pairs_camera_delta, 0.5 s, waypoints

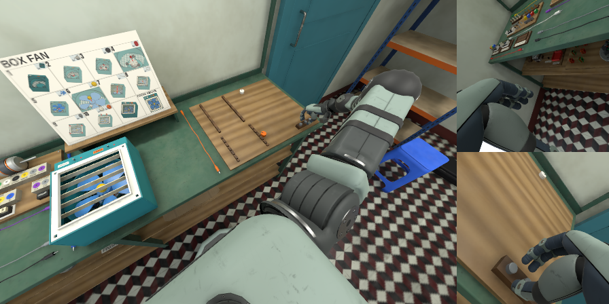R 388 -158 786, -1 54 84, -51 -73 46, 21, tips 13 23 105, 20 56 105, 5 56 106, -8 34 55. L -526 548 207, 0 54 84, 100 3 -2, 81, tips 13 10 103, 18 -89 104, 3 -89 105, -11 -90 102. Base. Head -37 57. Camera 640, 0 -54 -84

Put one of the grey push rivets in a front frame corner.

R: position x=-10 y=+4 z=+12 rotation rx=+0.4 ry=+0.1 rz=-0.7 grip=+1 thumb thumb_x=+0 thumb_y=+0 thumb_z=+0 index index_x=+0 index_y=+1 index_z=+0 middle middle_x=+0 middle_y=+1 middle_z=-1 ring ring_x=+0 ring_y=+0 ring_z=-1 | L: position x=+0 y=+0 z=+0 rotation rx=+0.0 ry=+0.1 rz=+0.0 | base forward=+0 left=+0 turn_left=+0.0
